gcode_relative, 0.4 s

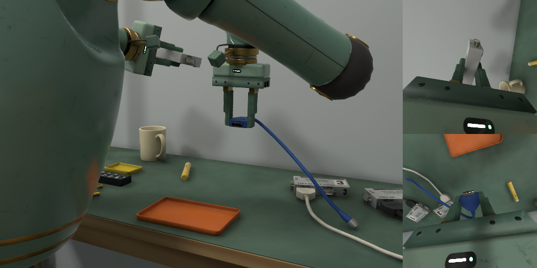R 472 -247 173, 3 2 -100, 12 99 2, 39. L 549 -66 307, 88 -44 -18, -8 23 -97, 23. Camera -357 -458 311, 92 33 -19, 34 -94 0

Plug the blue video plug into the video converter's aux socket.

T1 G91 G1 X16.3 Y-12.4 Z82.1 A1.0 B-3.7 C-9.2 S29.1
T2 G91 G1 X0.0 Y0.0 Z0.0 A0.0 B0.0 C0.0 S0.0
